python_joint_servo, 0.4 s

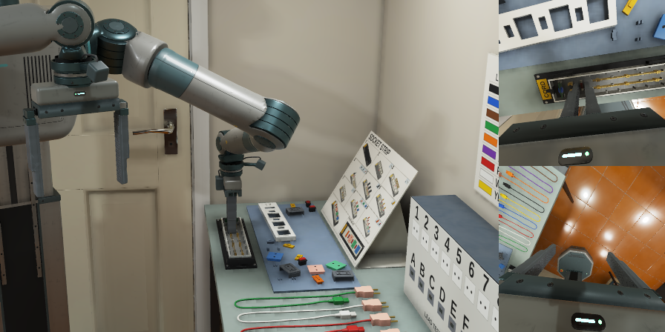R joints 100 15 -87 86 -81 97 -108, 626 -13 434, 0 0 -100, 0 -100 0, 128. L joints 63 40 144 119 -53 -72 72, 37 583 23, 0 0 -100, 92 -39 0, 14. Torso joints 821. Base. Camera 1716 -318 803, -83 47 -30, 49 87 1
right.servo_j([1.744, 0.270, -1.511, 1.504, -1.411, 1.686, -1.893])
right.gripper.move(0.128)
left.servo_j([1.104, 0.696, 2.522, 2.078, -0.917, -1.252, 1.253])
left.gripper.move(0.014)
torso.move(0.821)
base.move(0.000, 0.000, 0.000)

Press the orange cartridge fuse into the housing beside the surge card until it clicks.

right.servo_j([1.744, 0.271, -1.512, 1.505, -1.412, 1.685, -1.893])
left.servo_j([1.107, 0.696, 2.518, 2.070, -0.923, -1.246, 1.262])
